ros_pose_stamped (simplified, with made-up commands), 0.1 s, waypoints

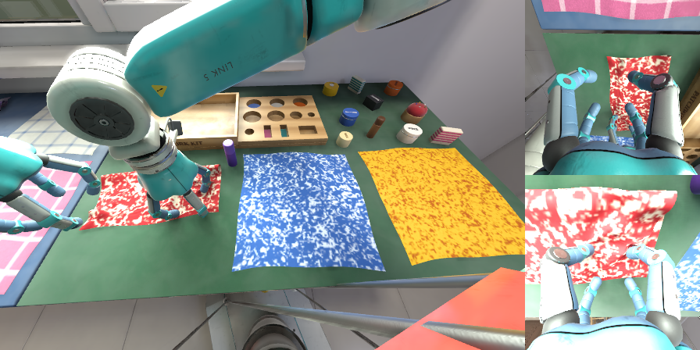R 342 48 793, -1 -1 -100, -88 -47 1, 64, tips 0 -41 122, 34 0 123, 0 36 123, -33 0 123. L 360 208 860, 0 1 -100, 89 45 0, 60, tips 0 36 123, 37 0 123, 0 -37 123, -37 0 123. Base. Head -22 55. Camera 143 -27 1103, 53 -21 -82, -37 -93 0
right_pose: {position: {x: 0.3417, y: 0.0476, z: 0.7930}, orientation: {x: 0.856, y: -0.516, z: 0.001, w: 0.008}}
right_gripper: {position: 0.0639}
right_thumb: {thumb_x: 0.0000, thumb_y: -0.0411, thumb_z: 0.1220}
right_index: {index_x: 0.0339, index_y: 0.0000, index_z: 0.1230}
right_middle: {middle_x: 0.0000, middle_y: 0.0363, middle_z: 0.1232}
right_ring: {ring_x: -0.0330, ring_y: 0.0000, ring_z: 0.1226}
left_pose: {position: {x: 0.3602, y: 0.2085, z: 0.8602}, orientation: {x: -0.525, y: -0.851, z: -0.002, w: 0.002}}
left_gripper: {position: 0.0598}
left_thumb: {thumb_x: 0.0000, thumb_y: 0.0365, thumb_z: 0.1231}
left_index: {index_x: 0.0367, index_y: 0.0000, index_z: 0.1230}
left_middle: {middle_x: 0.0000, middle_y: -0.0367, middle_z: 0.1233}
left_ring: {ring_x: -0.0367, ring_y: 0.0000, ring_z: 0.1228}
base: {forward: 0.0000, left: 0.0000, turn_left: 0.000}
head: {pan: -0.384, tilt: 0.961}

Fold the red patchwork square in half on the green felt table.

right_pose: {position: {x: 0.3410, y: 0.0457, z: 0.7930}, orientation: {x: 0.855, y: -0.519, z: -0.001, w: 0.009}}
right_gripper: {position: 0.0775}
right_thumb: {thumb_x: 0.0000, thumb_y: -0.0494, thumb_z: 0.1209}
right_index: {index_x: 0.0428, index_y: 0.0000, index_z: 0.1230}
right_middle: {middle_x: 0.0000, middle_y: 0.0398, middle_z: 0.1229}
right_ring: {ring_x: -0.0444, ring_y: 0.0000, ring_z: 0.1227}
left_pose: {position: {x: 0.3605, y: 0.2082, z: 0.8595}, orientation: {x: -0.525, y: -0.851, z: -0.001, w: 0.007}}
left_gripper: {position: 0.0607}
left_thumb: {thumb_x: 0.0000, thumb_y: 0.0363, thumb_z: 0.1231}
left_index: {index_x: 0.0373, index_y: 0.0000, index_z: 0.1231}
left_middle: {middle_x: 0.0000, middle_y: -0.0377, middle_z: 0.1235}
left_ring: {ring_x: -0.0376, ring_y: 0.0000, ring_z: 0.1228}
head: {pan: -0.385, tilt: 0.958}
